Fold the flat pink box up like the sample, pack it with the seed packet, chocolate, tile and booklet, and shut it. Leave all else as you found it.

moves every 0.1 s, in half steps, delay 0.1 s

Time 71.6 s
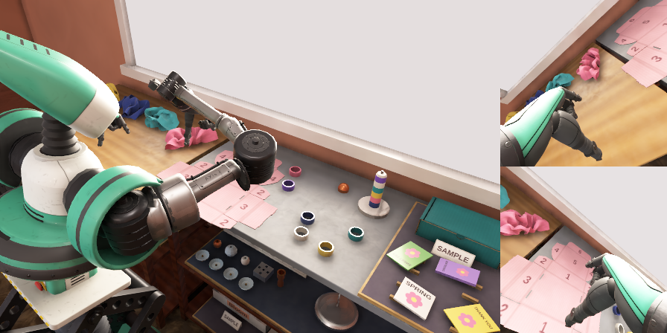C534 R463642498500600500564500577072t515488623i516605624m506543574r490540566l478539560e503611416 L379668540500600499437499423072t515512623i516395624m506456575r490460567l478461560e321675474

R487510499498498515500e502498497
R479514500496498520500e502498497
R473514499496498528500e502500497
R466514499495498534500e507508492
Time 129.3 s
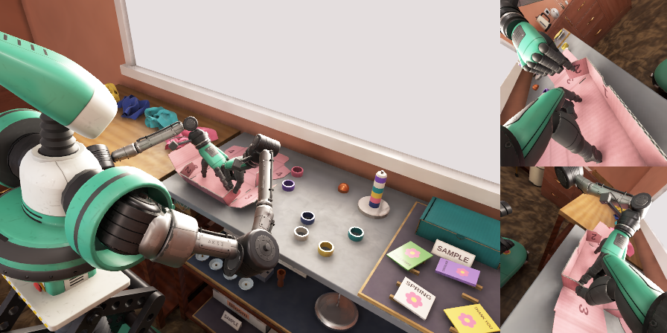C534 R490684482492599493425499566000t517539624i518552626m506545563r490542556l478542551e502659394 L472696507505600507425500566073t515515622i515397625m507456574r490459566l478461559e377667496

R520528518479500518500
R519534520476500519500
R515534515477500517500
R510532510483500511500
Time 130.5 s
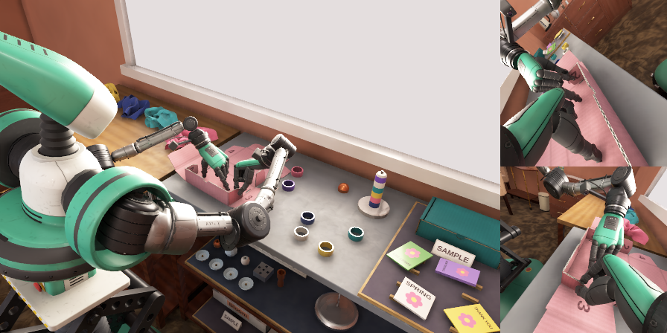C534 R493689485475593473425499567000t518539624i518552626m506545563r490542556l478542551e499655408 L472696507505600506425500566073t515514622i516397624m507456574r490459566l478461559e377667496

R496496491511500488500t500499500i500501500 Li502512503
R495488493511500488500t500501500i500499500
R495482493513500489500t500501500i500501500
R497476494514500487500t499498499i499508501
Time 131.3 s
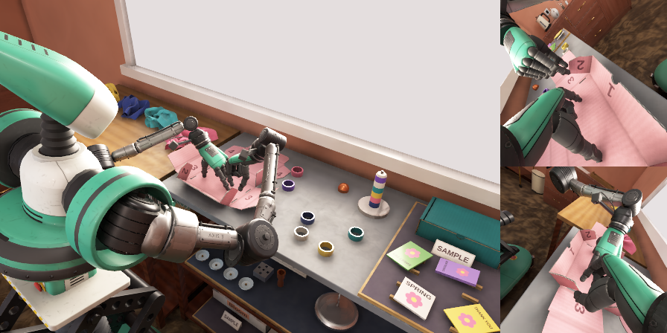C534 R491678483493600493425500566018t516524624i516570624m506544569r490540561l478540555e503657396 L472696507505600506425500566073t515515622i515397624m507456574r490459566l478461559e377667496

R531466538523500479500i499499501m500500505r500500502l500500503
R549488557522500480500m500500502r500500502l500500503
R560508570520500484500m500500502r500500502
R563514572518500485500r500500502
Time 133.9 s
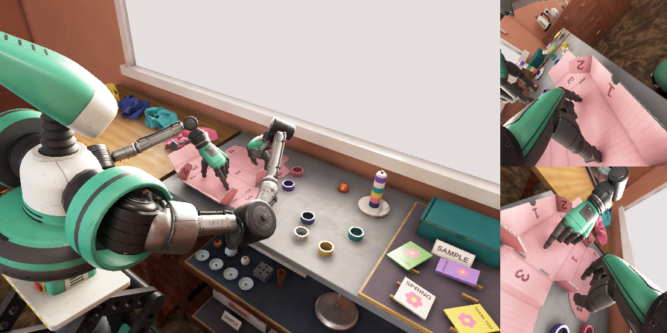C534 R512676506518596520426500567017t515524625i515570626m506543574r490541566l478539559e502651406 L472696507505600506425500566073t515515621i515397624m507456574r490459566l478461559e377667496

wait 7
Lt500493502
hold
hold
hold
Lt500493501
hold
hold
Lt501492502
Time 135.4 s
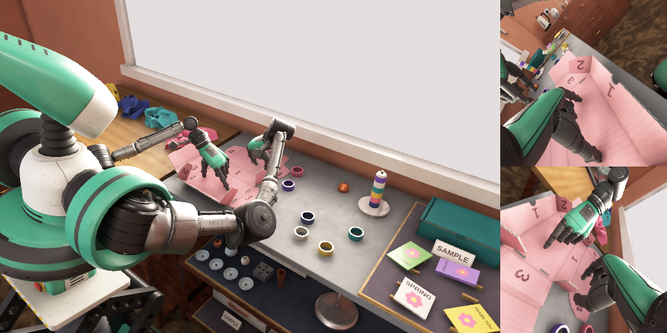C534 R512676506518596520426500567017t515524625i515570626m506543574r490541566l478539559e502651406 L472696507505600506425500566073t515515621i515397624m507456574r490459566l478461559e377667496

hold
hold
Lt500492502
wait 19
R503520504t500503500i500498500
R503536504500498500500i500499500
R503546504t501510498i501492498m500500499r500500499
R503542506t500503500i500497500m500500501r500500501
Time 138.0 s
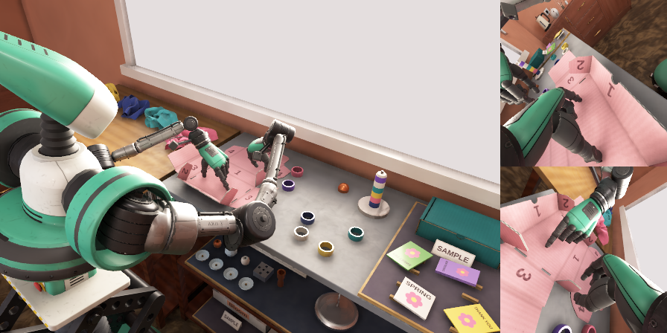C534 R512682506518596520425500566012t515528625i515568625m506543574r490541566l478539559e501653406 L472696507505600506425500566073t515515622i515397624m507456574r490459566l478461559e377667496

R502530505t500505500i500496500
Rr500500501
Rt500504500i500496500
Rt500505500i500496500
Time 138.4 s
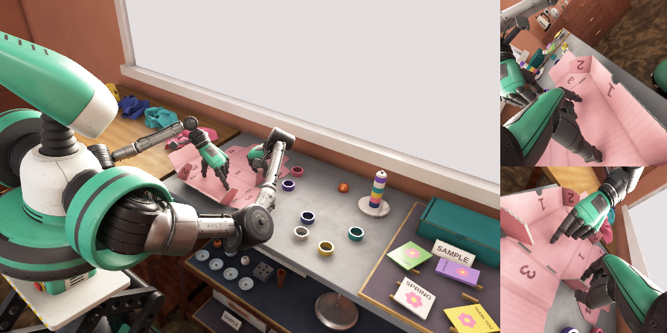C534 R512685506518596520425500566005t515533625i515564625m506543575r490540566l478539559e500654406 L472696507505600506425500566073t515515622i515397624m507456574r490459566l478461559e377667496

Rt500505500i500496500
Rt500505500i501495500
Rt500505500i501495500
Rt500505500i501495500
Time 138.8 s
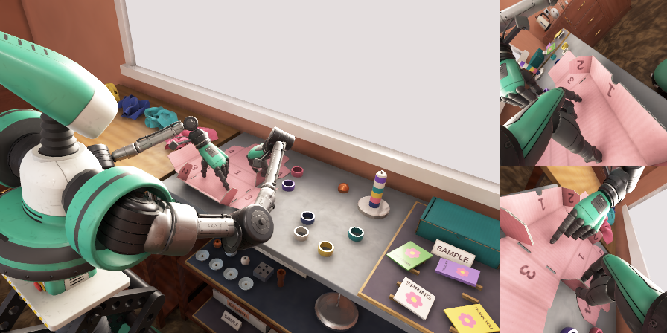C534 R512685506518596520425500566000t515538625i516559625m506543575r490540566l478539559e500654406 L472696507505600506425500566073t515515622i515397624m507456574r490459566l478461559e377667496

Rt500504500i500495500
R502500501t500501499
R494494494504500497500t501511496i502490496m500500498r500500499l501500499
R485486485508500493500t502522491i504481491m500500497r500500497l501500497
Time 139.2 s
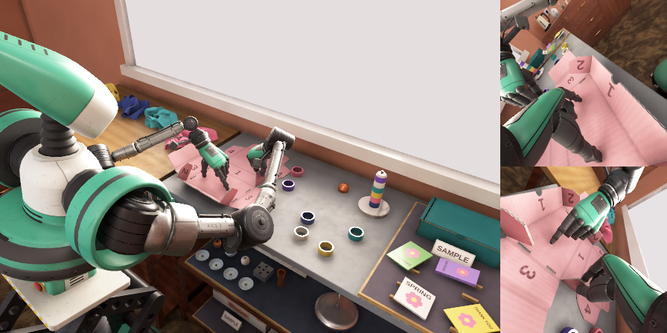C534 R512685506518596520425500566000t515540625i516556626m506543575r490540566l478539559e501655405 L472696507505600506425500566073t515515622i515397624m507456574r490459566l478461559e377667496

R479484477512500491500t503530486i505474486m500500497
R476486473513500489500t503528486m500500497r500500497
R478490474510500490500i500473486m500500497r500500497l501501498
R477492476508498493500t503527487m500500497l501501498
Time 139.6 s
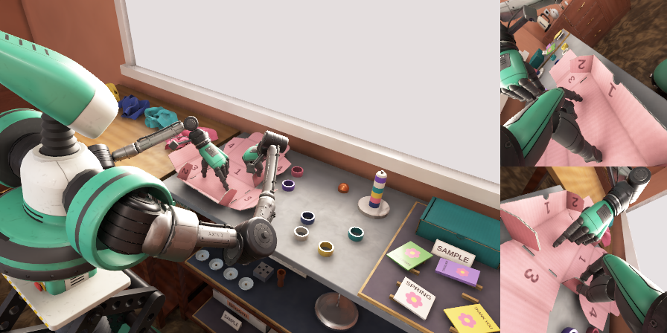C534 R508683501525593528425500567000t515543624i517555625m506543571r490540563l479539556e502660395 L472696506505600506426500567073t515514622i518397625m507456574r490459566l478461559e378667496

R474494477506498497500t504527487m500500497r500500497l501501498
R472498476505500498500i505473486m500500497r500500497l500500498
R472504476505500496500 Li496512502
R474512477505498496500m500500497r500501497l500500498
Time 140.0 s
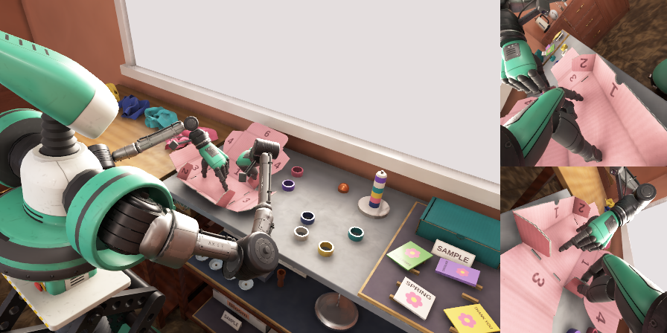C534 R504683496529590533425500567000t514543624i516555625m506543567r490540560l479540554e502663387 L472696506505600506426500567072t515514622i520396625m507456574r490459566l478461559e378667496

R475518479504498497500e501508466 Li495512502
R477524483
R483526489t506526487m500501498r500501498l500501499 Li496512502
R490526494
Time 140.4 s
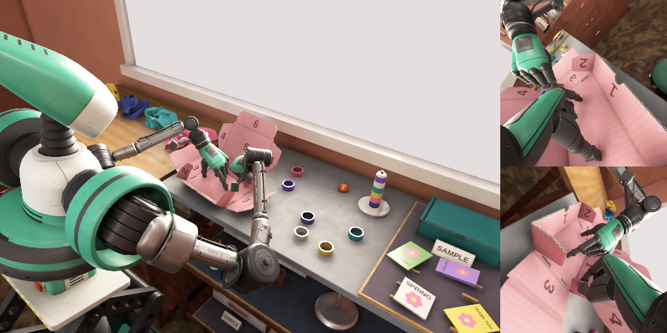C534 R500685492531588536425500566000t514543624i516555626m506544565r490541557l479540552e502664381 L472696506505600506426500567071t515513622i516397624m507456574r490459566l478461559e378666496

R493526496
R495528497m500501499r499502499l500501499 Li498511502
R498530499 Lt501494501
R502530501 Li500510502
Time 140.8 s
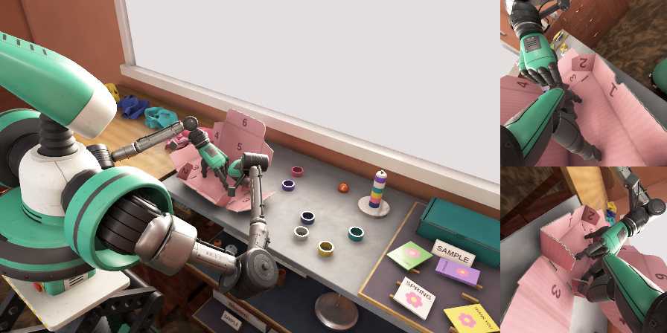C534 R498688491531588536425499566000t515544624i516555626m507545563r490543556l478542551e501665380 L471696506505600506426500567070t514513622i513399624m507456574r490459566l478461559e378666496

R503532502 Lt502494501
R505532503
R509532505 Li502509502
R510530506 Li503509502
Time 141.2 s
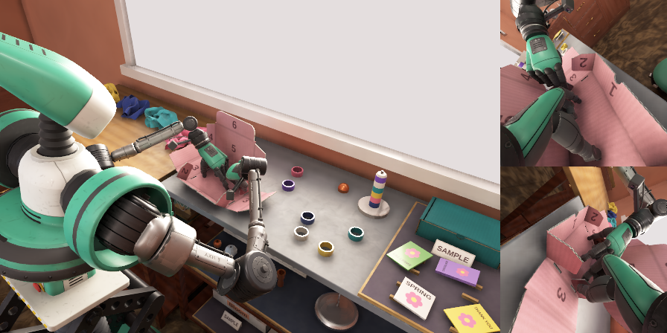C534 R497690490530588536425499566000t516544624i516555626m507545563r489543556l478542551e501666379 L471696507505600507426499567069t514512622i513400624m507456574r490459566l478461559e377666496

R512530507
R512532507t503524489 L500526504t502495501
Rt502525487 L499504506i504509502
L497476505497498501500i504509503
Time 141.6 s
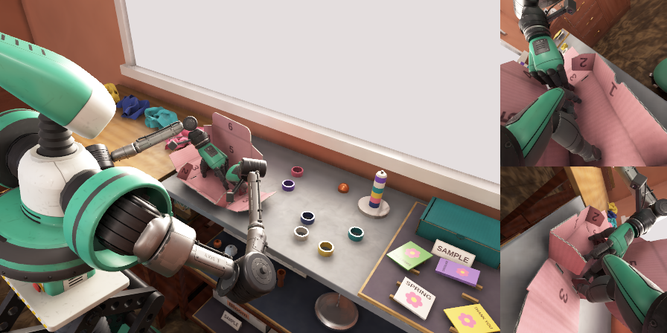C534 R497691491530588537425498566000t516545623i516556626m507545563r489543556l478542551e501666379 L471695507505600507425499567066t515510622i514401625m507456574r490459566l478461559e378666496

L481440497502488492500
L466420488506478485500t500502501i500495500
L463436484503464481500t499504500i499489497
L475460491500452479500t499504500i499488497
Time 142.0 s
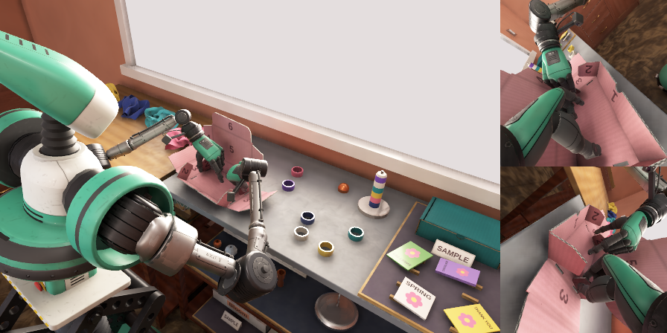C534 R497691491530588537425498566000t516546623i516557626m507545563r489543556l478542551e501666379 L466683505511599510419503558064t516509624i516404627m507456574r490459566l478461559e368668497

L487478495496444479500
L490484497496444479500
L491488495496444479500
L493490496496444479500
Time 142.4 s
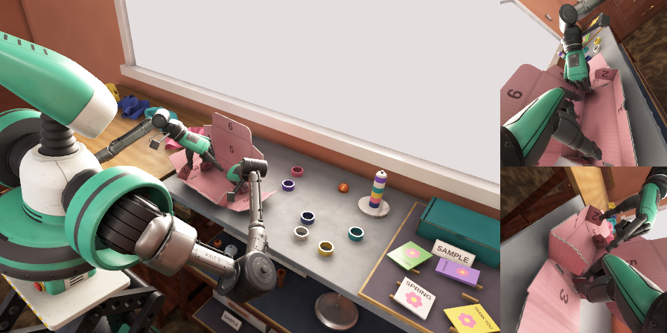C534 R497691491530588537425498566000t516546623i516557626m507545563r489543556l478542551e501666379 L463678503522596515404518523071t515512623i516395624m507456574r490459566l478461559e356675491

L495490497496444479500
L495492497496444479500
L495494497496444479500
L495494497496444479500
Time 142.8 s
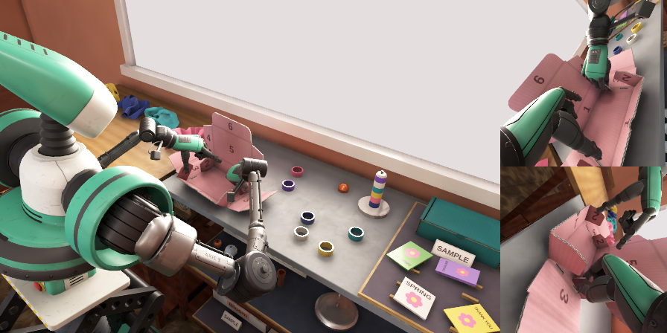C534 R497691491530588537425498566000t516546623i516557626m507545563r489543556l478542551e501666379 L462675502530593522407534484071t515512623i516395624m507456574r490459566l478461559e353682480

L495494497495444481500
L496494495495444481500
L497494496496442482500
L497494496496446482500e532520447
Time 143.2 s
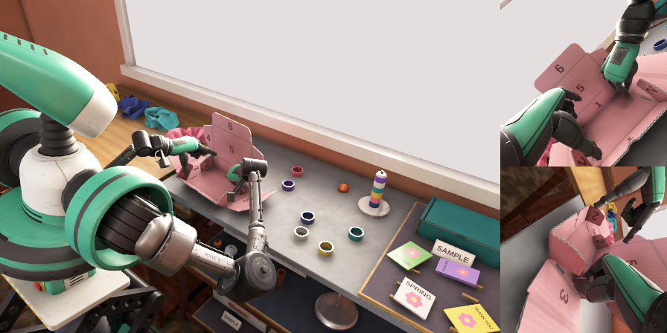C534 R497691491530588537425498566000t516546623i516557626m507545563r489543556l478542551e501666379 L460672501534589531427546449071t515512623i516395624m507456574r490459566l478461559e357689466

L501498498498466487500
hold
L505504503
L503502502501500503500
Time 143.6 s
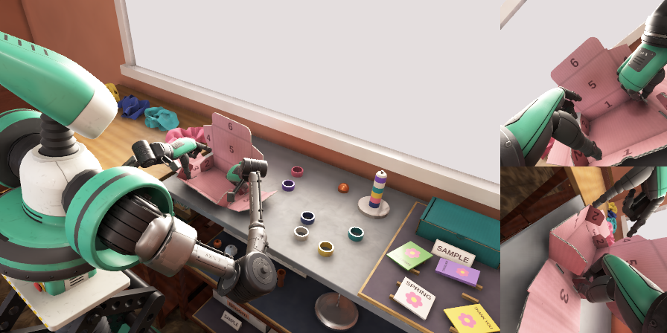C534 R497691491530588537425498566000t516546623i516557626m507545563r489543556l478542551e501666379 L460671501534586537443550435071t515512623i516395624m507456574r490459566l478461559e359690462

L503502502
hold
hold
hold
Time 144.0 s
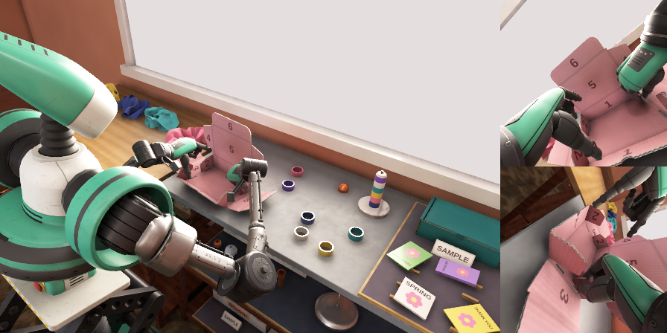C534 R497691491530588537425498566000t516546623i516557626m507545563r489543556l478542551e501666379 L460671500533586538443550435071t515512623i516395624m507456574r490459566l478461559e360690462

L504506505
L506508506
hold
L504504505
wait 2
Lt500501499i500498499m500500501
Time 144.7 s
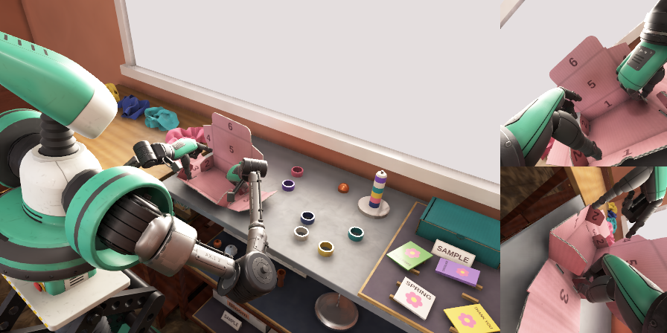C534 R497691491530588537425498566000t516546623i516557626m507545563r489543556l478542551e501666379 L460672501533587538442550435071t515512623i516395624m507456574r490459566l478461559e360690462

Lt500507497i501492496m499496512r500501505l501500501
Lt500515492i503483491m498473535r498491529l501502514
Lt499520487i505476484m497436538r496457547l497481540
Lt499517487i504486489m499422521r494420535l492438540
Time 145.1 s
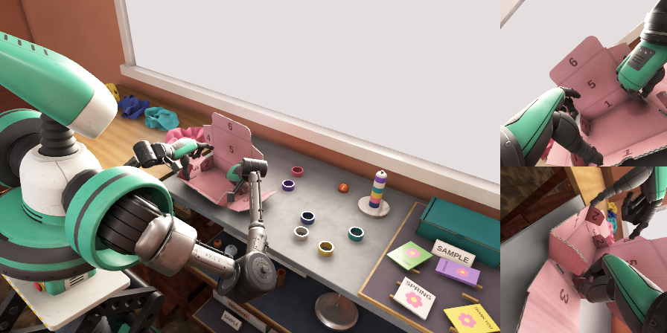C534 R497691491530588537425498566000t516546623i516557626m507545563r489543556l478542551e501666379 L460672501533587538442550435096t515529614i519375612m504416615r487439607l478456589e360690462

Li503492491r496425512l488416511
Lt500505495r502450491l493436488
Li500498498m500489495l499473483
Lr503491495l502493493
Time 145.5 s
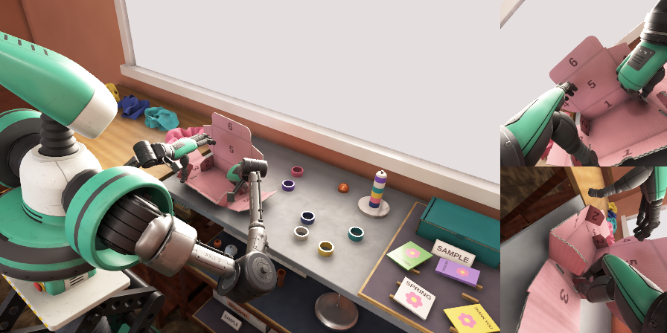C534 R497691491530588537425498566000t516546623i516557626m507545563r489543556l478542551e501666379 L460672501533587538442550435096t515536607i521371607m504373610r487373607l469381591e360690462

L516496516496502503500l501496495e518494517
L539482537492506507500e544478557
L556478556488508509500l499496496e562466578
L561484563487506511500e560456581
